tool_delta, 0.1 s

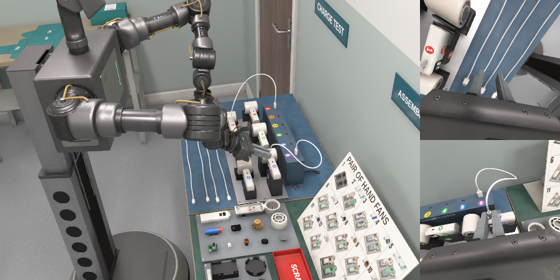R 123 962 1242, 86 50 10, 12 -1 -99, 10. L -103 1027 1532, -4 99 -12, -91 -9 -40, 28. Base. Camera 1105, -4 58 81, 100 8 0

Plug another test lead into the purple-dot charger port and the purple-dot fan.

R499499510501501501490 L500500500
